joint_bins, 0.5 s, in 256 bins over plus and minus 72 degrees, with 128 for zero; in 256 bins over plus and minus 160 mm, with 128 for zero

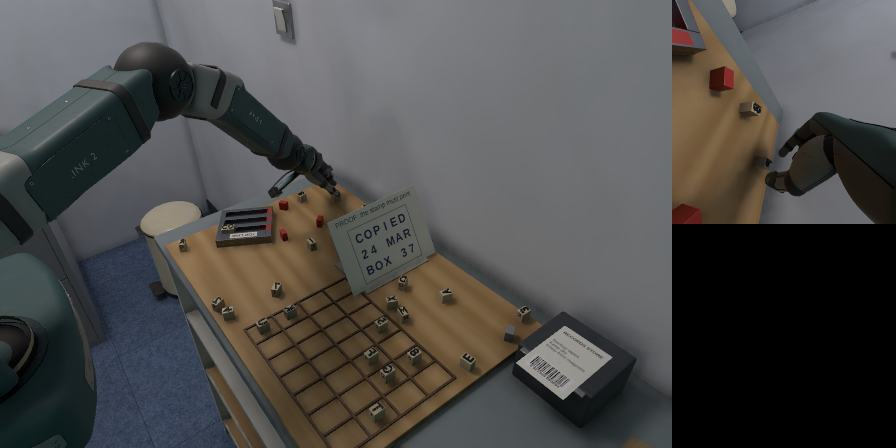R joints -29 71 66 -8 -47, 735 363 54, 54 -20 -82, 42 91 5, 16, tips 15 25 125, 15 69 126, 7 44 74. Torso joints 717. Base. Camera 207 -482 655, 43 69 -58, 82 -57 -6

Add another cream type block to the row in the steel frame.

133 131 113 157 215 42 128 128 128 128 128 128 128 128 128 128 128 128 128
